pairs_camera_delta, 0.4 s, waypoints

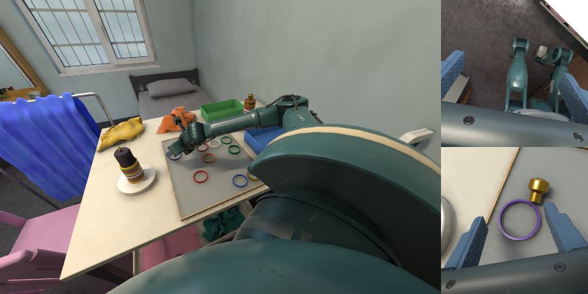R -200 12 649, -58 27 76, 56 -54 62, 67. L -391 142 59, 0 76 65, 65 -50 58, 110. Base. Head -50 41. Camera 489, 0 -76 -65

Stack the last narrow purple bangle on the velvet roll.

R: position x=+2 y=+0 z=+4 rotation rx=+0.5 ry=+0.8 rz=+0.5 | L: position x=+0 y=+0 z=+0 | base forward=+0 left=+0 turn_left=+0.0 | head pan=+0.1 tilt=+0.0
